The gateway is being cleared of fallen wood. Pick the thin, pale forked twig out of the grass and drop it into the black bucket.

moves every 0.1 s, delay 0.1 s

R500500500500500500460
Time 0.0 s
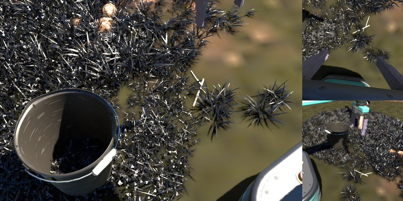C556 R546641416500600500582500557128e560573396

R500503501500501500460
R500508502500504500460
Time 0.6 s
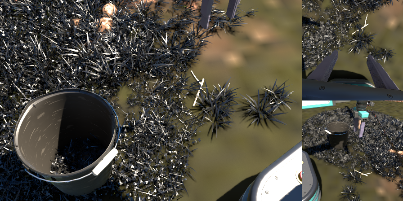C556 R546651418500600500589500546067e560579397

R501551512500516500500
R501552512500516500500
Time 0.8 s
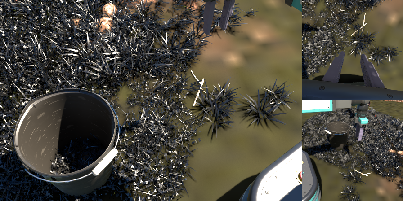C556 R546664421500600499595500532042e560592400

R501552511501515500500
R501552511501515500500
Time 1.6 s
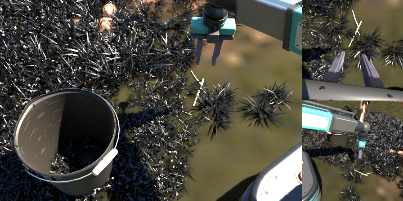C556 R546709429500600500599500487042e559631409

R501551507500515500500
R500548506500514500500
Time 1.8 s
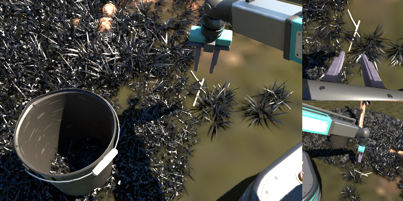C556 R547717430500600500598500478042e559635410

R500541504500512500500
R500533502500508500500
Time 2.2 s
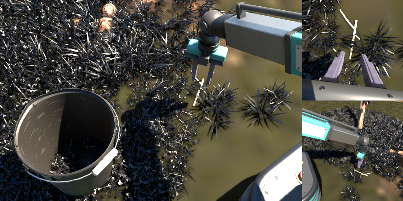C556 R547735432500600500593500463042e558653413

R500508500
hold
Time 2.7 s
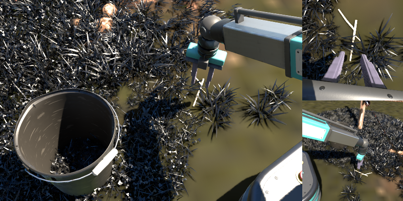C556 R547737432500600500593500463042e558655413

R500506501
R499513501
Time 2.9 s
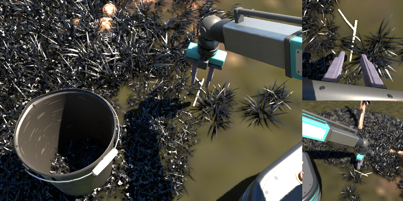C556 R547737432500600500593500463042e558655413

R499523501
R499531501
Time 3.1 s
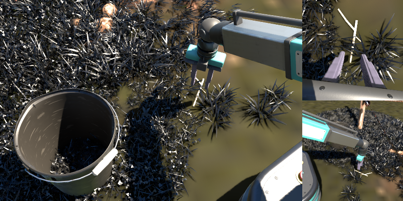C556 R546741432500600500593500463042e558658413

R500533501
R500530501
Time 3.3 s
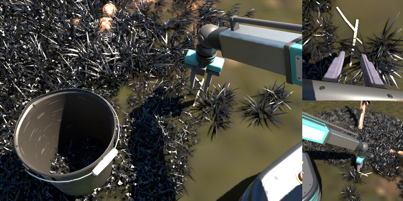C556 R546748433500600500593500463042e557664414

R500525500
R500519500
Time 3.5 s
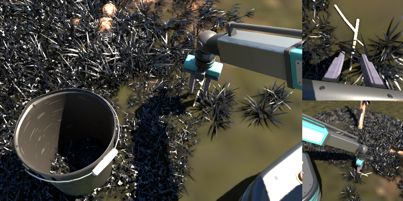C556 R546754433500600500593500463042e557670414

R500513499
R500508500
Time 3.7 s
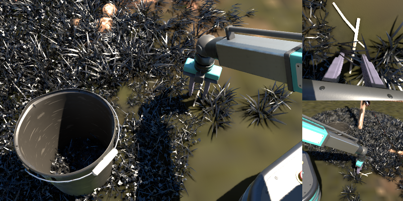C556 R546758433500600500593500463042e557675415

hold
hold
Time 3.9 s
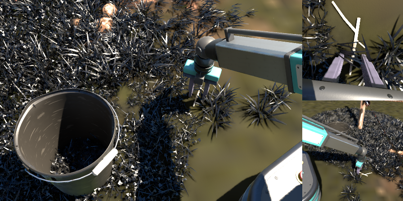C556 R546759433500600500593500463042e557675415

hold
R500500500500500500460
R500500500500500500460
R500500500500500500460
hold
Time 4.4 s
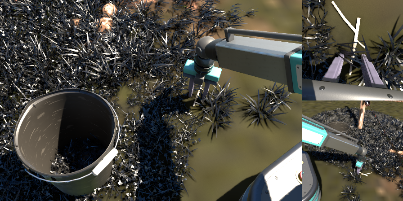C556 R546759433500600500593500463042e557675415

R500500500500500500465
hold
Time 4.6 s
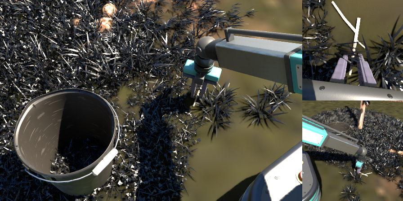C556 R546759433500600500593500463007e557675415

hold
hold
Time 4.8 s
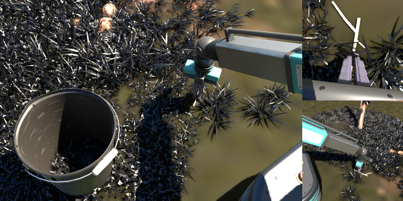C556 R546759433500600500593500463006e557675415

R500498500
R500494500
R499487500
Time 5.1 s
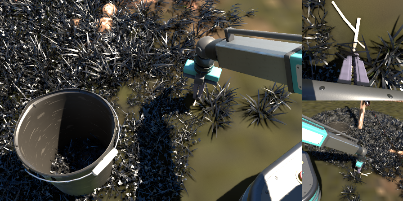C556 R546759433500600500593500463006e557675415

R498478499
R496469497
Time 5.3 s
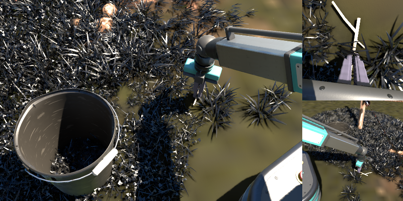C556 R546757433500600500593500463006e557673415

R494462495
R491461493
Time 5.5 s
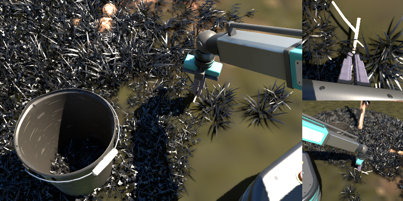C556 R546750432500600500593500463006e557667414

R489464492
R489472493
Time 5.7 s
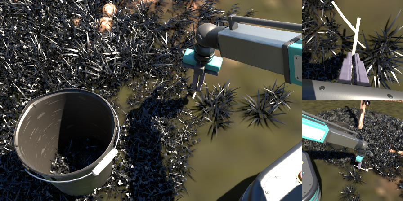C556 R544742431500600500593500463006e555660412

R492482495
R496491497
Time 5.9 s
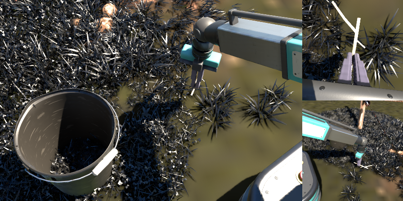C556 R541734429500600500593500463006e553652410

hold
hold
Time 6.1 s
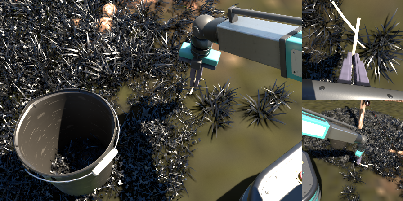C556 R540733428500600500593500463006e553652410

hold
R497495498
R494488495
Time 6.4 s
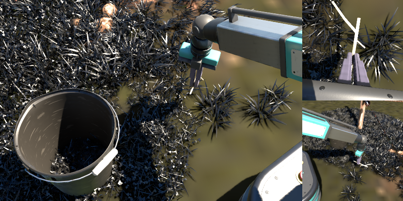C556 R540733428500600500593500463006e553652410

R488478490
R483469486
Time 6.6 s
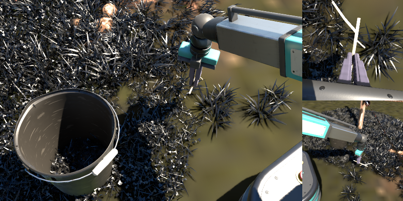C556 R539731428500600500593500463006e552650409

R478462481
R475458478
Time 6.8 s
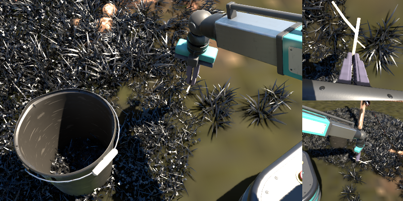C556 R536724425500600500593500463006e549644406

R473457476
R471458475
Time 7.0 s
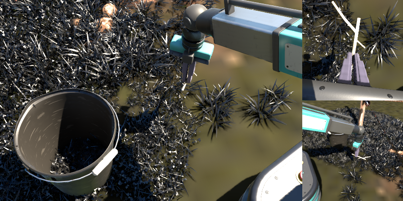C556 R530716420500600501593500463006e545636402

R469460474
R468462474
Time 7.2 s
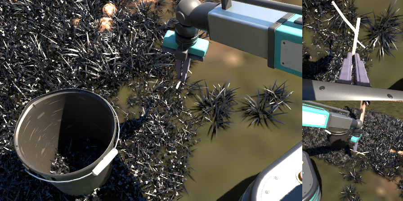C556 R522704414500600501593500463006e537625394

R467464472
R466466471
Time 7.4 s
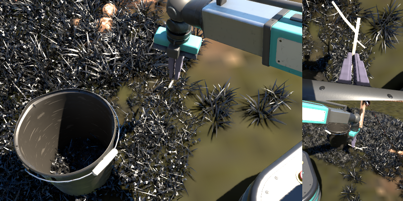C556 R516696408500600501593500463006e531618389

R464469470
R462473469
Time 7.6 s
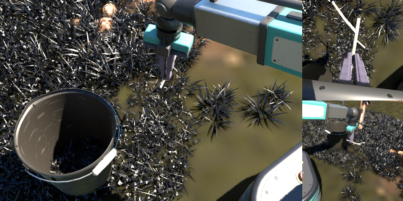C556 R510691403500600501593500463006e528615387

R461477467
R460480466
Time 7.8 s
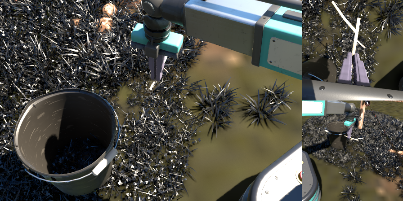C556 R502685397500600501593500463006e521610381

R459484465
R458488464
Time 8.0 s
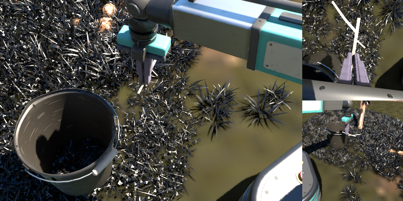C556 R491680388501600501593500463006e509605372

R457494464
R457499464
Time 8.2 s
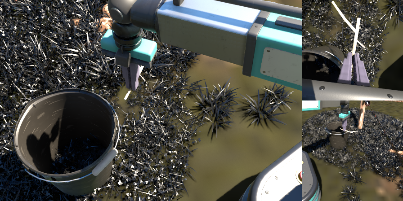C556 R482677380501600501593500463006e501604366

R457503464
R458507464
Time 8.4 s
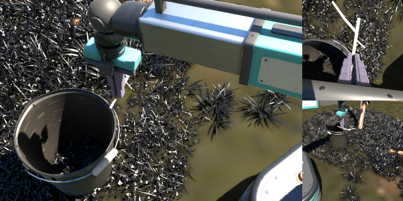C556 R475677375501600501593500463006e497604363

R458513464
R460519466
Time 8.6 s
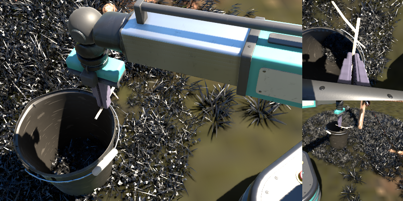C556 R466679367501600501593500463006e488605357

R463528469
R468535473
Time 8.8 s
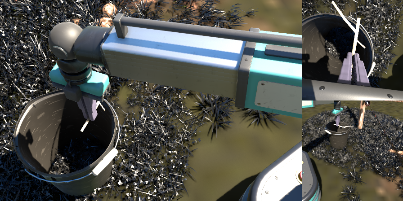C556 R457683360501600501593500463006e480609351

R474542478
R481546484
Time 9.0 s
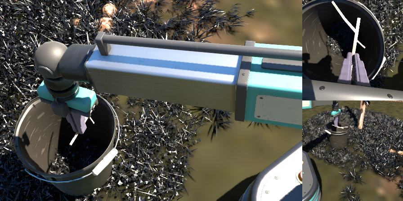C556 R449692353501600501593500463006e470619344

R489543490
R494536495
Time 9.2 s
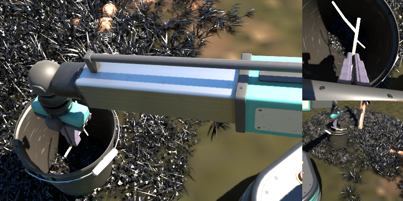C556 R446700350501600500593500463006e469624343

R498526498
R499516499
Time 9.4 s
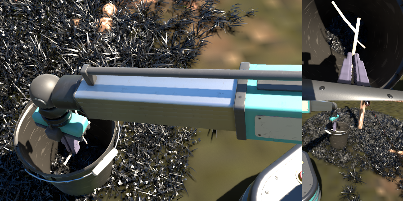C556 R444708349500600500593500463006e467631342

R500507500
hold
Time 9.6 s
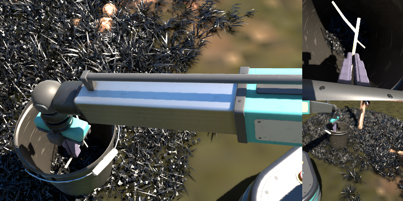C556 R444712349500600500593500463006e467634342

hold
hold
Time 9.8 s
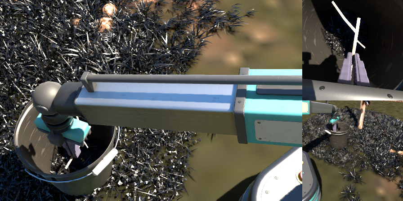C556 R444712349500600500593500463006e467635342

hold
R500500500500500500540
R500500500500500500540
R500499500500500500540
R500499500500500500540
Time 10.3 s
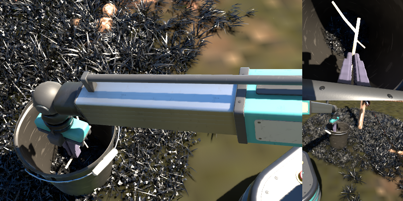C556 R444712349500600500593500463006e467635342

R500500500500500500540
R500500500500500500540
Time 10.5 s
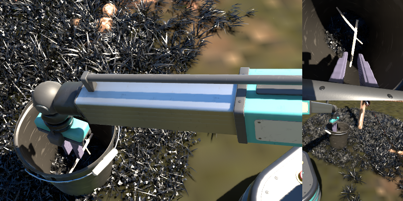C556 R444712349500600500593500463046e467635342

R500500500500500500534
hold
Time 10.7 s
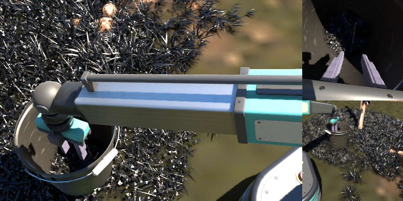C556 R444712349500600500593500463046e467635342

hold
hold
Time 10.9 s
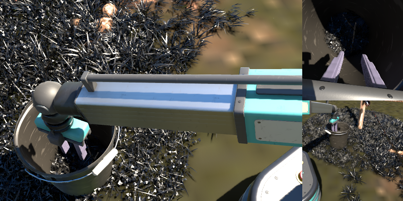C556 R444712349500600500593500463064e467635342

hold
hold
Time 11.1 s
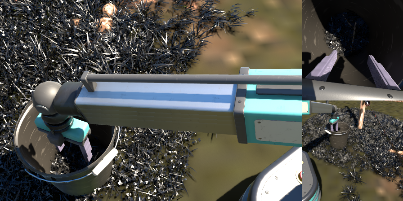C556 R444712349500600500593500463080e467635342

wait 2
R500498500
R500494500
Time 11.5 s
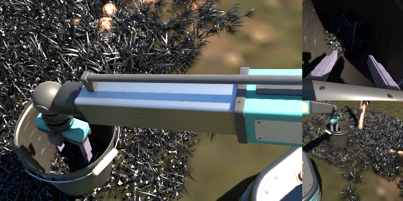C556 R444712349500600500593500463080e467635342

R500488500
R500477500
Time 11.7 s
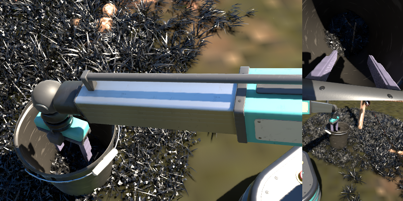C556 R444710349500600500593500463080e467634342

R500467500
R500456500
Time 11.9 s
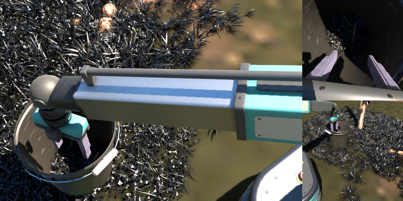C556 R444703349500600500593500463080e467627342

R500450500
R500452500
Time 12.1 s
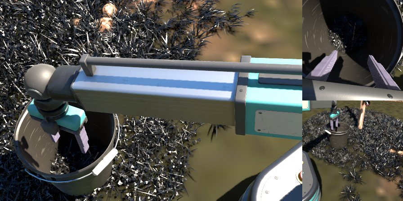C556 R444695349500600500593500463080e467622342

R500459500
R500471500
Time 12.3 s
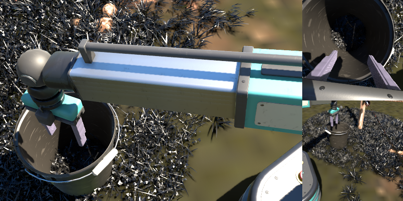C556 R444685349500600500593500463080e468613342

R500482500
R500492500
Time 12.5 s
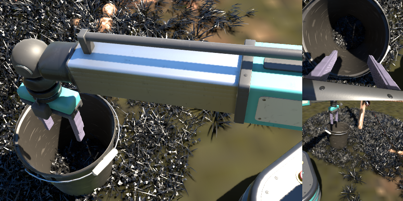C556 R444679349500600500593500463080e468606342

R500497500
hold
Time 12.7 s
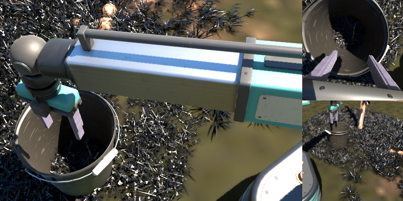C556 R444678349500600500593500463080e468605342

hold
hold
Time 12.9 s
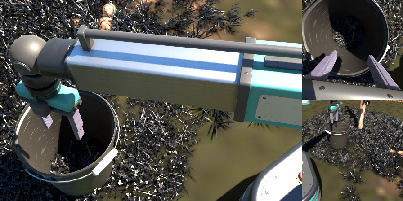C556 R444678349500600500593500463080e468605342

hold
hold
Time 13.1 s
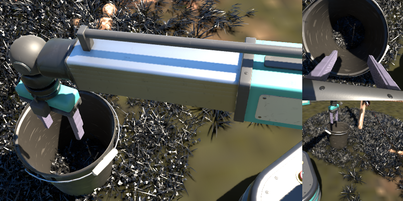C556 R444678349500600500593500463080e468605342

hold
hold
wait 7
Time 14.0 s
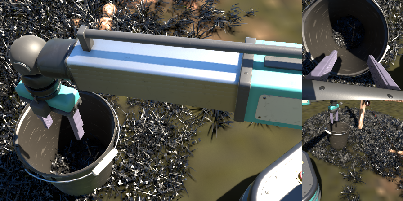C556 R444678349500600500593500463080e468605342

done
